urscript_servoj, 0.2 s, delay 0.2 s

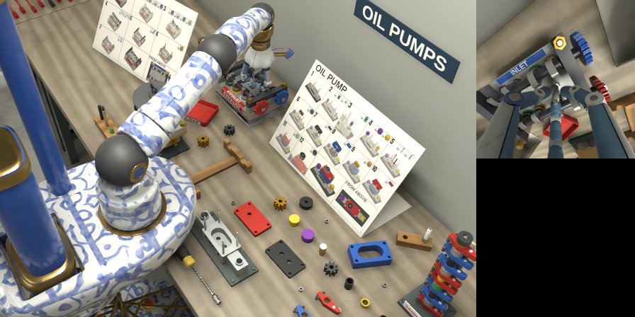R joints -17 71 29 45 -29 69 -171, 626 293 106, 0 0 -100, -87 -50 0, 18, tips 0 -17 146, 15 9 147, -14 8 147. Torso joints 583. Base. Camera -157 -781 1236, 37 56 -74, 84 -54 1
servoj([-0.2976, 1.2347, 0.4985, 0.7905, -0.5080, 1.2078, -2.9902])
rq_move(222)
set_thumb([0.000, -0.017, 0.146])
set_index([0.015, 0.009, 0.147])
set_middle([-0.014, 0.008, 0.147])
set_torso([0.583])
set_base([0.000, 0.000, 0.0000])

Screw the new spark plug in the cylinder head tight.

servoj([-0.2985, 1.2367, 0.4981, 0.7872, -0.5077, 1.2090, -2.9910])
rq_move(229)
set_thumb([0.000, -0.015, 0.147])
set_index([0.012, 0.007, 0.147])
set_middle([-0.011, 0.006, 0.147])
